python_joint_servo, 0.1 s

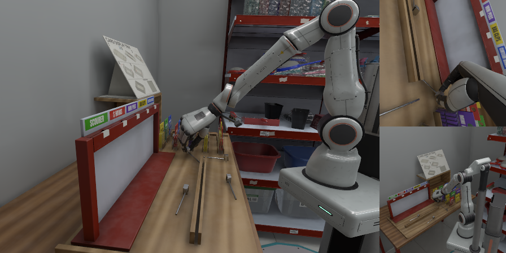R joints 43 5 130 74 20 -143, 495 -326 44, 10 -45 -89, 97 23 -1, 0, tips 21 53 176, 23 82 178, 9 62 93, -14 58 83, -30 58 75. Torso joints 432. Base. Camera 747 511 356, -28 -93 -24, -96 28 4
arm.servo_j([0.743, 0.083, 2.276, 1.300, 0.347, -2.496])
arm.gripper.move(0.000)
arm.move_thumb(0.021, 0.053, 0.176)
arm.move_index(0.023, 0.082, 0.178)
arm.move_middle(0.009, 0.062, 0.093)
arm.move_ring(-0.014, 0.058, 0.083)
arm.move_little(-0.030, 0.058, 0.075)
torso.move(0.432)
base.move(0.000, 0.000, 0.000)

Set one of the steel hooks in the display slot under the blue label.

arm.servo_j([0.748, 0.037, 2.237, 1.017, 0.400, -2.242])
arm.move_thumb(0.023, 0.064, 0.172)
arm.move_index(0.025, 0.072, 0.174)
arm.move_middle(0.009, 0.062, 0.090)
arm.move_ring(-0.015, 0.059, 0.081)
arm.move_little(-0.030, 0.059, 0.073)
